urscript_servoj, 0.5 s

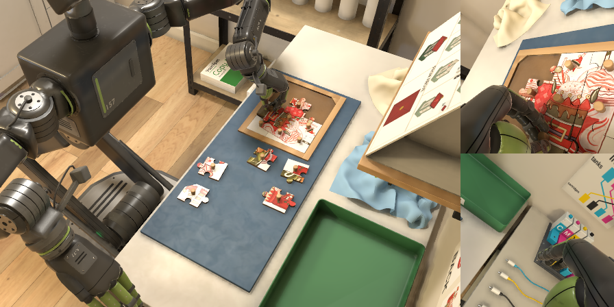R joints 81 79 -43 99 -97 93 -163, 441 -449 227, 0 0 -100, 100 0 0, 96, tips 15 -12 123, 21 106 124, 4 106 125, -13 107 122, -28 104 102. L joints 102 55 -103 129 66 -104 119, 404 261 40, -8 -1 -100, -66 -75 6, 5, tips 15 -36 125, 24 -58 126, 6 -55 125, -10 -40 63, -22 -40 57. Torso joints 279. Base. Camera 792 -642 1010, -32 55 -77, 86 50 0
servoj([1.4205, 1.3791, -0.7523, 1.7316, -1.6998, 1.6243, -2.8510]) # right
rq_move(0) # right
set_thumb([0.015, -0.012, 0.123]) # right
set_index([0.021, 0.106, 0.124]) # right
set_middle([0.004, 0.106, 0.125]) # right
set_ring([-0.013, 0.107, 0.122]) # right
set_little([-0.028, 0.104, 0.102]) # right
servoj([1.7780, 0.9542, -1.7902, 2.2467, 1.1566, -1.8089, 2.0794]) # left
rq_move(242) # left
set_thumb([0.015, -0.036, 0.125]) # left
set_index([0.024, -0.058, 0.126]) # left
set_middle([0.006, -0.055, 0.125]) # left
set_ring([-0.010, -0.040, 0.063]) # left
set_little([-0.022, -0.040, 0.057]) # left
set_torso([0.279])
set_base([0.000, 0.000, 0.0000])

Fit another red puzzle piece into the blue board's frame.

servoj([1.7650, 0.9671, -1.8021, 2.2978, 1.0829, -1.8083, 2.1347]) # left
rq_move(255) # left
set_thumb([0.016, -0.040, 0.124]) # left
set_index([0.023, -0.056, 0.125]) # left
set_little([-0.021, -0.040, 0.057]) # left
set_base([0.000, 0.000, -0.0002])
